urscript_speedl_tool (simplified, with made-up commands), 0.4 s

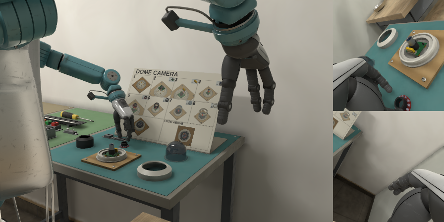R 130 118 508, 0 100 0, 71 0 70, 96, tips 15 -12 123, 21 106 124, 4 106 125. L -152 354 1091, 0 100 0, -68 0 73, 22, tips 15 -21 124, 16 -72 125, 6 -44 74. Base. Camera 392, 0 23 97, 100 -1 0

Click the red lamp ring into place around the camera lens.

right: speedl(in_tool([0.000, 0.000, 0.000, 0.00, 0.00, 0.00]), a=5)
right: rq_move(0)
right: set_thumb([0.000, 0.000, 0.000])
right: set_index([0.000, 0.000, 0.000])
right: set_middle([0.000, 0.000, 0.000])
left: speedl(in_tool([0.000, -0.001, 0.026, -0.03, 0.01, 0.02]), a=5)
left: rq_move(197)
left: set_thumb([0.000, 0.000, 0.000])
left: set_index([0.000, 0.000, 0.000])
left: set_middle([0.000, 0.000, 0.000])
set_base([0.000, 0.000, 0.000])
